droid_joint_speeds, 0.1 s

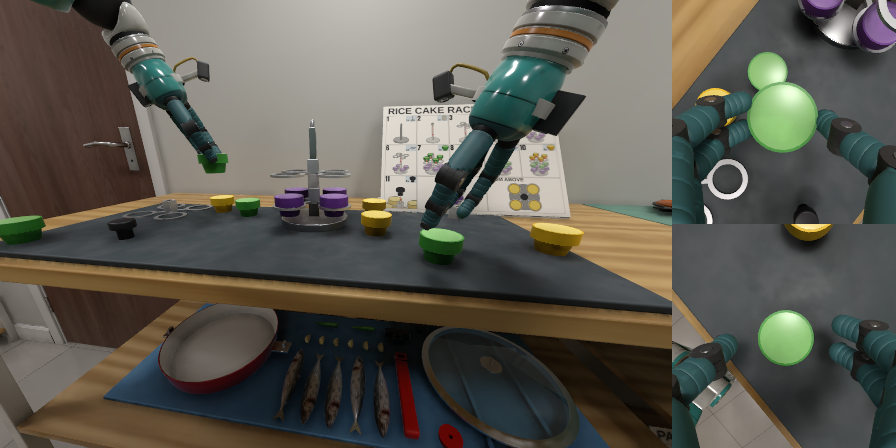R joints 139 83 -118 133 -91 48 -54, 441 -171 78, 28 23 -93, 65 -76 0, 69, tips 0 -44 146, 12 43 147, -12 42 147. L joints 115 62 -85 67 -59 70 -133, 656 178 141, 16 -42 -89, -94 -35 0, 45, tips 0 31 145, 12 -31 147, -12 -30 146. Torso joints 417. Camera 193 -10 142, 95 -10 -30, -11 -99 0

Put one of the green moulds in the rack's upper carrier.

[0.00, -0.01, 0.00, 0.00, 0.00, 0.00, 0.00, 0.45, 0.000, 0.000, 0.000, 0.000, 0.000, 0.000, 0.000, 0.000, 0.000, 0.14, -0.54, 0.04, -0.38, 0.01, 0.14, -0.07, 0.76, 0.000, 0.000, 0.000, 0.000, 0.000, 0.000, 0.000, 0.000, 0.000, 0.000]
